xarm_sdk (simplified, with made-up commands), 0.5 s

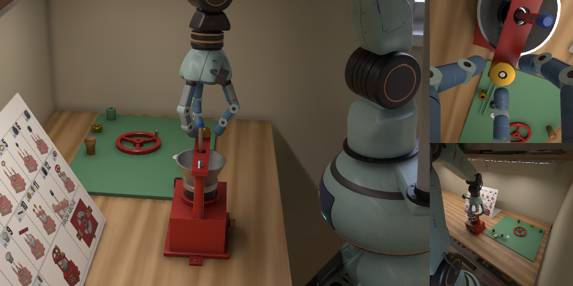R 339 192 201, 0 14 -99, 98 -19 -3, 40, tips 0 -27 146, 25 14 147, -24 14 147. Base. Camera 312 1267 692, 0 -90 -44, -100 -3 4
arm.set_servo_cartesian([339.0, 192.3, 201.4, -178.1, -8.1, 78.9])
arm.set_gripper_position(237)
arm.move_thumb(0.0, -27.3, 146.2)
arm.move_index(25.0, 14.5, 146.6)
arm.move_middle(-23.5, 13.7, 146.6)
base.move(0.0, 0.0, 0.0)

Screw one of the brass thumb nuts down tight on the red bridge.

arm.set_servo_cartesian([339.6, 193.3, 199.7, -179.8, 0.1, 101.7])
arm.set_gripper_position(233)
arm.move_thumb(0.0, -27.6, 147.4)
arm.move_index(24.2, 13.5, 146.6)
arm.move_middle(-23.9, 14.1, 146.3)
base.move(0.0, 0.1, 0.0)
